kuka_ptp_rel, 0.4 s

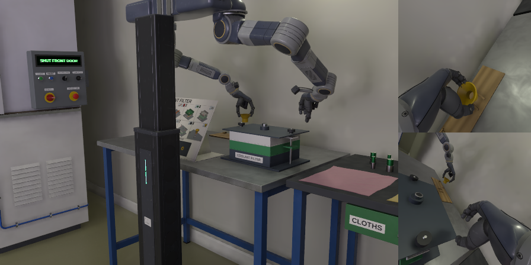R joints 96 79 -122 88 -20 43 72, 407 -338 1071, 28 32 -91, 60 68 42, 45, tips 14 16 124, 24 77 125, 6 76 125, -10 40 66, -22 39 60. L joints 40 73 -109 74 62 -32 24, 595 156 1016, 1 0 -100, -90 43 -1, 50, tips 15 -15 124, 24 -80 125, 6 -79 125, -10 -43 56, -22 -42 51. Torso joints 791. Base. Camera -952 -1176 1270, 66 73 -17, 74 -67 -1

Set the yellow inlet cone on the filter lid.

R: PTP_REL {A1 -0.05, A2 -0.06, A3 -0.02, A4 -0.06, A5 -0.02, A6 -0.02, A7 -0.02}
R: GRIP(45.4)
L: PTP_REL {A1 0.48, A2 1.44, A3 0.72, A4 2.88, A5 -0.09, A6 -2.15, A7 1.00}
L: GRIP(35.5)
